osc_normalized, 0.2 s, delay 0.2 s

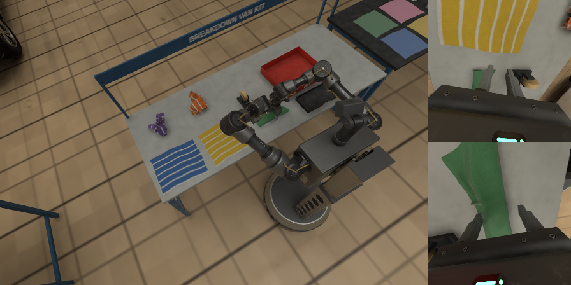R 500 14 47, 0 0 -100, -100 -1 0, 77. L 514 207 146, 37 1 -93, 93 1 37, 28. Base. Camera -134 696 1407, 43 -15 -89, -48 -87 -9

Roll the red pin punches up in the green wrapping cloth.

[0.024, -0.001, -0.013, 0.000, 0.000, 0.000, -0.39, 0.000, 0.000, 0.000, 0.000, 0.000, 0.000, 0.49, 0.000, 0.000, 0.000]
